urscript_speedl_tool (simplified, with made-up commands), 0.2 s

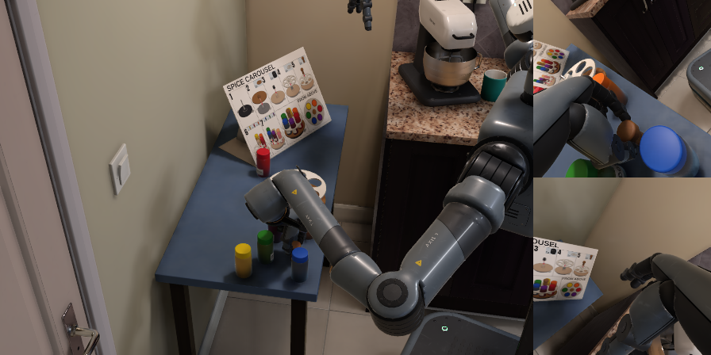R 236 636 1573, 0 100 0, -17 0 99, 96, tips 17 -13 122, 29 106 123, 6 107 125, -18 107 121. L 52 1012 1129, 0 100 0, -46 0 -89, 14, tips 17 -24 124, 25 -67 125, 6 -44 75, -13 -40 66. Camera 1059, -1 59 81, 100 1 0

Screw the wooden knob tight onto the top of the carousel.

right: speedl(in_tool([0.000, 0.000, 0.000, 0.00, 0.00, 0.00]), a=5)
right: rq_move(0)
right: set_thumb([0.000, 0.000, 0.000])
right: set_index([0.000, 0.000, 0.000])
right: set_middle([0.000, 0.000, 0.000])
right: set_ring([0.000, 0.000, 0.000])
left: speedl(in_tool([0.000, 0.000, 0.000, 0.00, 0.00, 0.00]), a=5)
left: rq_move(255)
left: set_thumb([0.007, -0.078, -0.024])
left: set_index([-0.008, 0.072, -0.028])
left: set_middle([0.000, 0.002, -0.010])
left: set_ring([0.001, 0.000, -0.013])
